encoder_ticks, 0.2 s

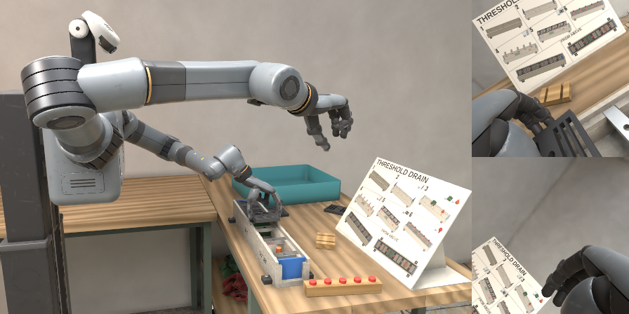R joints 51 117 -40 117 124 -24 -8, 589 -343 425, 45 22 -87, 79 37 50, 31, tips 17 23 124, 26 71 124, 6 70 124, -13 40 66. L joints 44 48 -62 117 25 -72 81, 562 47 109, 2 -14 -99, -100 0 -2, 72, tips 16 -2 123, 28 -91 124, 6 -91 124, -14 -42 56. Torso joints 683. Base. Camera 199 -1109 565, 22 95 -21, 97 -22 0
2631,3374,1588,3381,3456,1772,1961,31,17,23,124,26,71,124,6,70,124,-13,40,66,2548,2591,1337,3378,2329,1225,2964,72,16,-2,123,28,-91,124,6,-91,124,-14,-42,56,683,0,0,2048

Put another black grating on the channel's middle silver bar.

2631,3375,1588,3382,3457,1772,1959,31,17,23,124,25,70,124,6,71,124,-13,40,66,2551,2588,1335,3374,2331,1220,2962,57,19,-26,122,27,-79,124,6,-80,123,-13,-42,56,683,0,0,2048
